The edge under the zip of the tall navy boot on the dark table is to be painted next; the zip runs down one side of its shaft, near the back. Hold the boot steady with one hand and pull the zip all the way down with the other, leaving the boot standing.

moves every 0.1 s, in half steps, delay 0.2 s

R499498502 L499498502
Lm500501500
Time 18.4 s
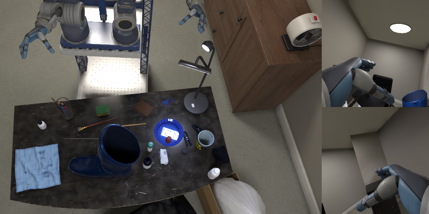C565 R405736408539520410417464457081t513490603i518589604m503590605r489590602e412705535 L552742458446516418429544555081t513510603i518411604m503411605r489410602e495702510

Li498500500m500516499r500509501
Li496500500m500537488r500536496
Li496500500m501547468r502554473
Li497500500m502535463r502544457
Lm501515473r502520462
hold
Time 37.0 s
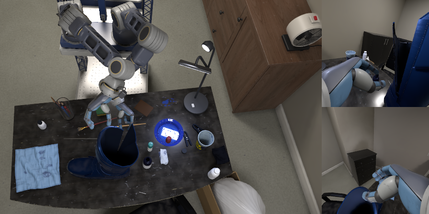C565 R467746343516570430402502479045t512511604i518569605m504568605r489569602e435732444 L486823369489547412401500512012t512478604i513443605m505464562r491466555e513744440

L529464483e515480523
L536456478t500496500i500504500e517476529
L541452474t500496500i500504500e518474531
L539454473t500496500
L528458467t500496500i500504500
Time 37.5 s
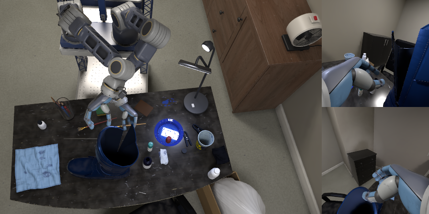C565 R467746343516570430402502479045t512511604i518569605m504568605r489569602e435732444 L492816364489547412401500512005t513473604i513446605m505464562r491466555e516738446

L515468463t500496500i500504500
L500480469t500496500i501504500
L493492478t500496500i501504500
R498498504 L489496490t500496500i501504500
L490494497t500496500i500504500
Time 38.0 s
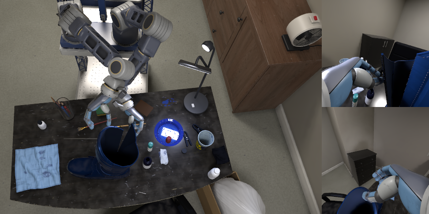C565 R467746343516570430402502479045t512511604i518569605m504568605r489569602e435732444 L497808355489547412401500512000t513467604i514452605m505464562r491466555e516736448

L490494502i500504500
L490494502t500495498i500505498m500500499r500500499
L488494501t501494498i501506498m500500498r500499498
L489494499i501506498m500500497r500500498
L492494498r500500498
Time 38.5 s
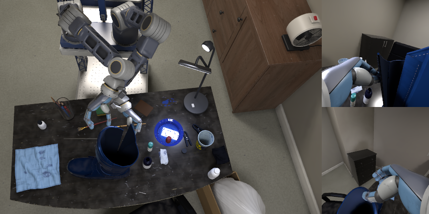C565 R467746343516570430402502479045t512511604i518569605m503568605r489569602e435732444 L495807354489547412401500512000t512464604i514455606m505464562r491466555e514736447

L492494498m500500498r500500498
L492494498t501495498m500500498
L492494498t501496498i501505498r500499499
L494496499
L494496499
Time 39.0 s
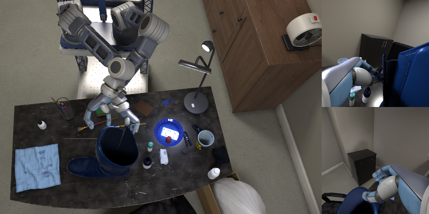C565 R467746343516570430402502479045t512511604i518569605m503568605r489569602e435732444 L493806353489547412401500513000t512464604i514455606m505464558r491466552e513736446

L495496497
L495496497i501504499
L495496497
L495496497t501496499
L495496497
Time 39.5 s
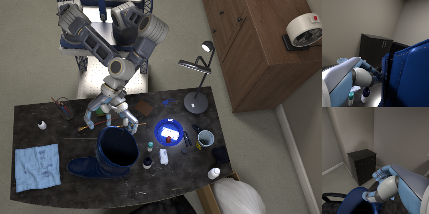C565 R467746343516570430402502479045t512511604i518569605m504568605r489569602e435732444 L491806352489547412401500512000t512464604i514455606m505464558r491465551e512736445

L495496497
L496496498
L496498498
L496498498
L499498502t501497499i501504499
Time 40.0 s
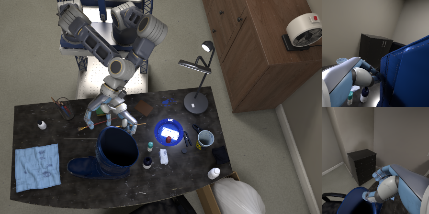C565 R467746343516570430402502479045t512511604i518569605m504568605r489569602e435732444 L490805351489547412401500512000t512463604i514455606m505464558r491465551e511737445

L503498513t501502500i500499500m500500501r500500501e507500504
L504498527t500511500i499491500m500500503r500501503e511494510
L503498547t500516500i498486500m500500504r500501504e509484518
L499496563t500515500m500500504e505478525
L491498570t500509500m500500502e501476525
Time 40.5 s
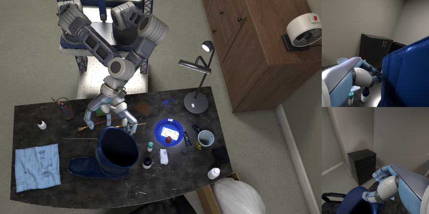C565 R467746343516570430402502479045t512511604i518569605m504568605r489569602e434731444 L491805354489547412401500512000t512469604i514451606m505464560r491466553e513735447

L481498569t500503500i499497500e494478520
L481498555
L486498540
L493498523
hold
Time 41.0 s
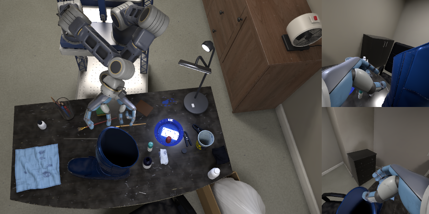C565 R467746343516570430402502479045t512511604i518569605m503568605r489569602e435732444 L488805370489547412401500513016t512480604i512441606m505464562r491466555e512729452

L499498502
Lt500499500
hold
hold
hold
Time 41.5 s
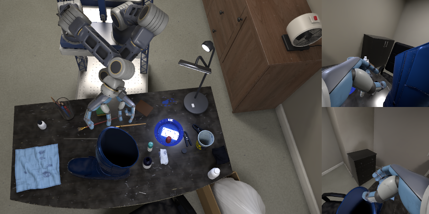C565 R467746343516570430402502479045t512511604i518569605m503568605r489569602e435732444 L487805372489547412401500512015t512480604i512441606m505464562r491466555e512729452

hold
hold
hold
hold
hold
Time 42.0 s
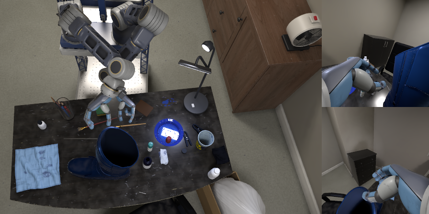C565 R467746343516570430402502479045t512511604i518569605m503568605r489569602e435732444 L487805372489547412401500512015t512480604i512441606m505464562r491466555e512729452

done
